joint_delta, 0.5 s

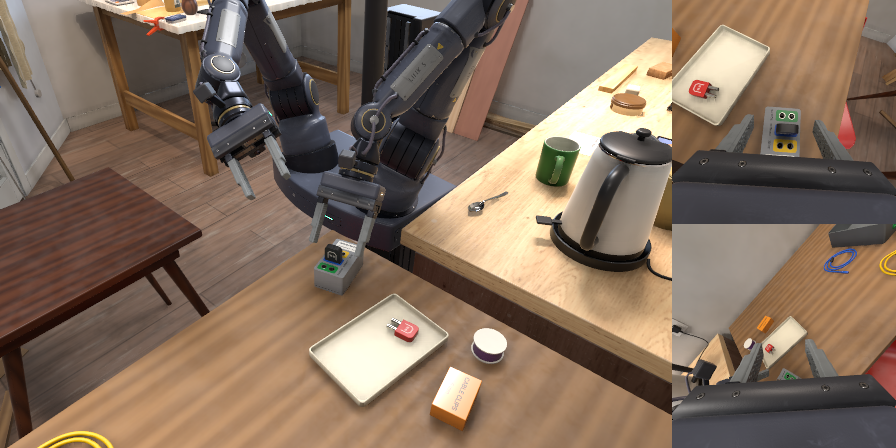R joints -36 36 5 87 47 27 135, 463 230 227, 21 86 -46, 76 -44 -47, 57. L joints 23 -12 20 139 -64 26 66, 368 297 87, 57 21 -80, 36 -93 1, 80. Torso joints 463. Camera 841 798 641, -55 -59 -60, -73 68 0

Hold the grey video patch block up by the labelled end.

R500501500499500501500500 L525539514501413490579500
